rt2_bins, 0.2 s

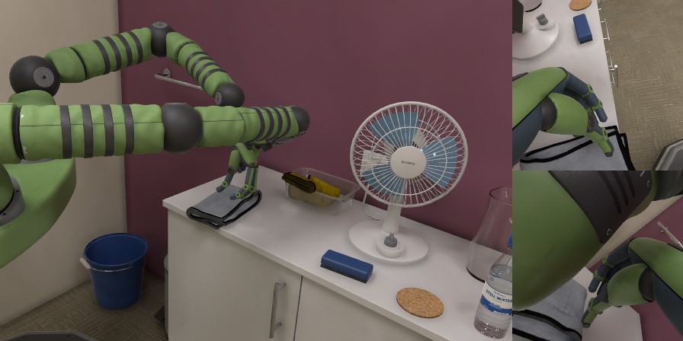R 639 226 907, -4 29 -96, -75 62 22, 30, tips 15 18 147, 23 64 144, 6 63 143. L 573 99 903, -36 -8 -93, -81 51 27, 29, tips 15 -19 147, 23 -63 144, 6 -63 144. Camera 490 -1028 1429, 13 92 -38, 99 -11 7

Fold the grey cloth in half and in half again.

0 133 122 130 128 128 128 191 128 128 128 128 128 128 128 128 128 128 128 128 128 128 128 192 128 128 128 128 128 128 128 128 128
